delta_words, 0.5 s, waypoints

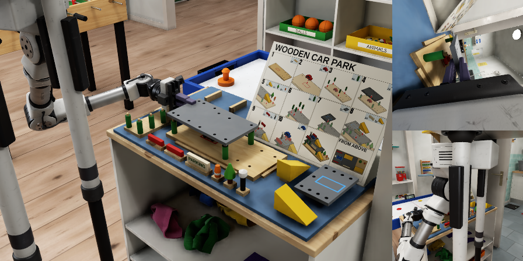R -43 665 1358, 73 3 -69, 2 -100 -2, 10. Base. Camera 757, -2 49 87, 100 4 0

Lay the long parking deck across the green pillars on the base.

R down 12 tipnear 1 tipright 1 close 9
